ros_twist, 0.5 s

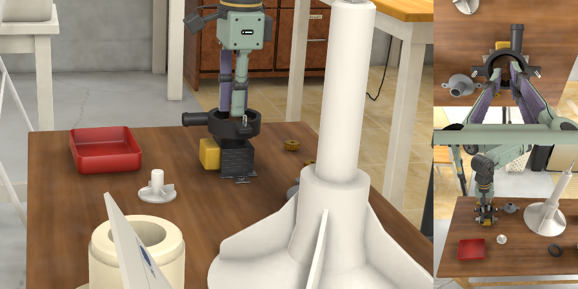R 700 0 769, 0 0 -100, -22 -98 0, 16. Camera 1212 951 1106, -42 -83 -35, -90 44 4

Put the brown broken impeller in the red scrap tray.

twist: {linear: {x: 0.036, y: -0.021, z: 0.086}, angular: {x: 0.00, y: 0.00, z: 0.00}}
gripper: {position: 0.009}
